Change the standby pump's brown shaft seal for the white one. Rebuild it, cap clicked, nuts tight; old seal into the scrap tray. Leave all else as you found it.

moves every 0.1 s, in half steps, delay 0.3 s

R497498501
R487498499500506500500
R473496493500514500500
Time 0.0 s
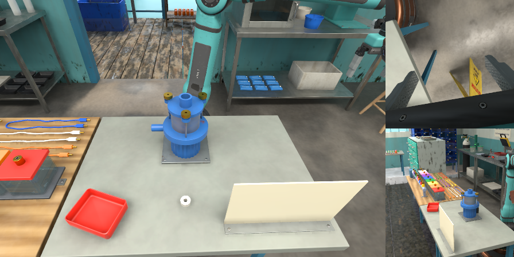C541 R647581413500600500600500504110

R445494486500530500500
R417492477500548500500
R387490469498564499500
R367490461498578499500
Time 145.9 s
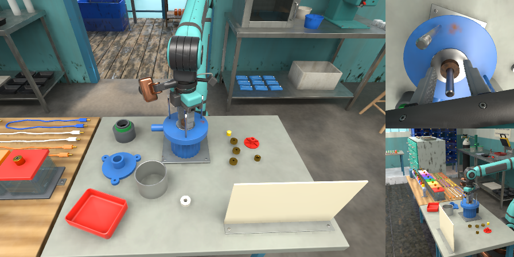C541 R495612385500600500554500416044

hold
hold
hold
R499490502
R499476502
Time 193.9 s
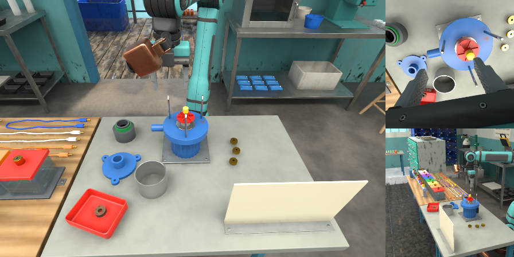C541 R484581388501600499600499504076

R360572542
R369592539
R385612533
R402626529
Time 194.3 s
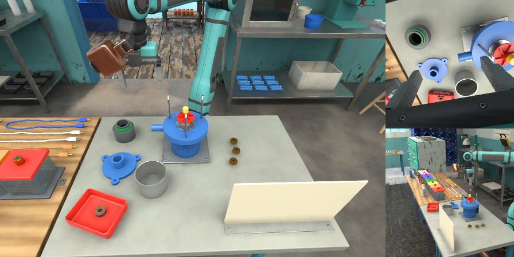C541 R462584394501600500600499504096

R426632523
R449630518
R471610512
R484584508
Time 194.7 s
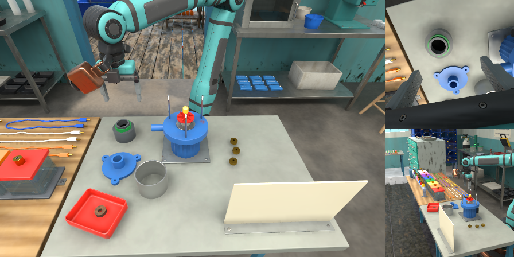C541 R441603399501600500600499504096

R493552506
hold
hold
hold
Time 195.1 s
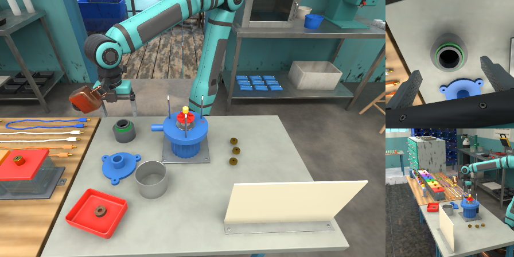C541 R436620401501600500600499504096

hold
R500512500
R502526501
R502540501
R501548503
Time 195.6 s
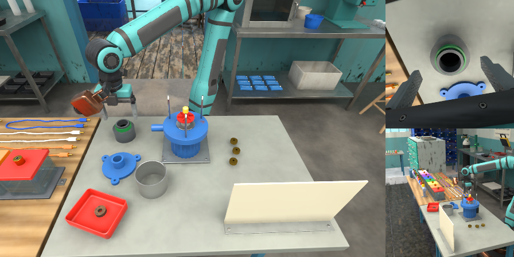C541 R436622401500600500600500504096

R499552502
R499554502
R499550502
R501542503
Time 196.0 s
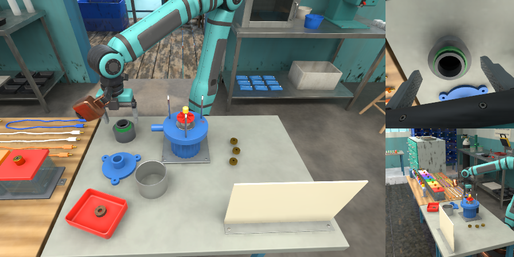C541 R436627401500600500600500504096

R501528503
hold
hold
hold
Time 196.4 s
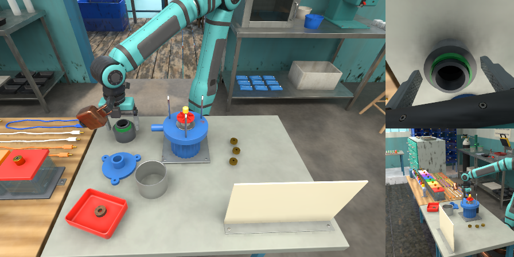C541 R436636401500600500600500504096

hold
R502498501500500500474
hold
hold
